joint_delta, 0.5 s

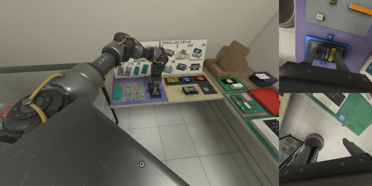R joints -21 147 28 91 -83 51 119, 462 -434 1227, 0 0 -100, 0 -100 0, 110. L joints 89 24 -116 66 -67 9 88, 617 281 792, -1 1 -100, 73 68 0, 57. Torso joints 700. Base. Head 37 51. Camera 111 45 1391, 50 38 -77, 60 -80 0

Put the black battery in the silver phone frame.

R501501499499499501498500 L499496479501533510503491 T499 B500500500 E500500
